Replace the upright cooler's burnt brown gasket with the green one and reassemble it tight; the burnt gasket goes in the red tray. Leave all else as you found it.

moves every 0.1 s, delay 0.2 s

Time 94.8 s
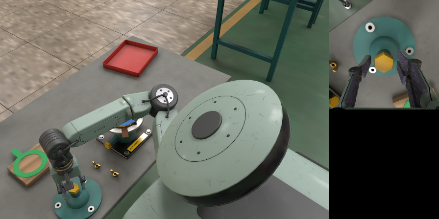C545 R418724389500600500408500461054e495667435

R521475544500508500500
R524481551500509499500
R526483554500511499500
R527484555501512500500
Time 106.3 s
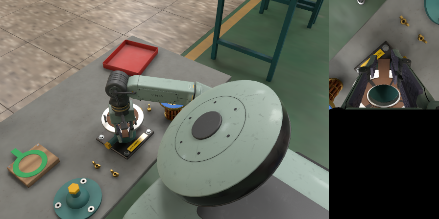C545 R460712436500600500402500480024e547664422

hold
hold
hold
hold
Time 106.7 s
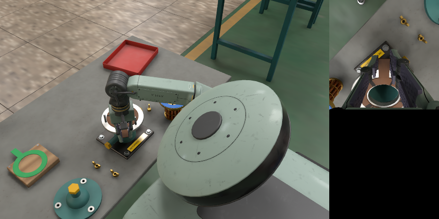C545 R460712436500600500402500480023e547664422

R500489500
R500478500
R500471499e495499503
R500470500e493502506
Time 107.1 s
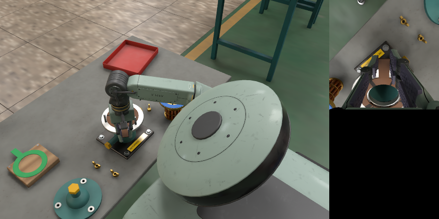C545 R460708436500600500402500480023e547663421

R500479500e494499503
R500490500
R500496500
hold
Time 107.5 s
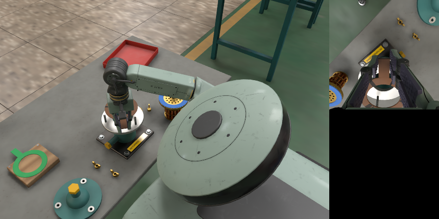C545 R460698436500600500402500480023e545663422

hold
hold
Re499505503
Re497512508
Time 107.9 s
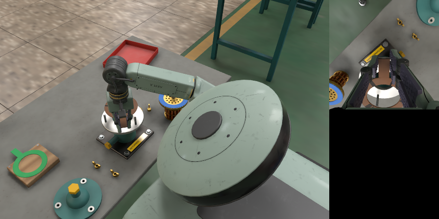C545 R460697436500600500402500480023e545662422

hold
Re498506504
R500500500
hold
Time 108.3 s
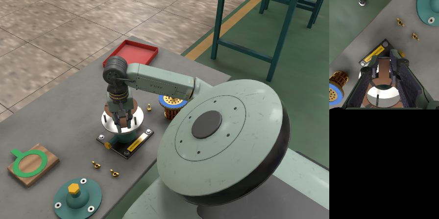C545 R460697436500600500402500480023e544666425

hold
hold
B504498495
B513494484
B525487471
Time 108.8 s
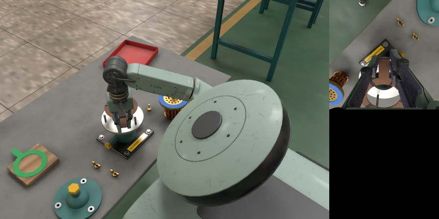C545 R460697436500600500402500480023e544666425

B537480458
B545474448
B551471440
B553469436
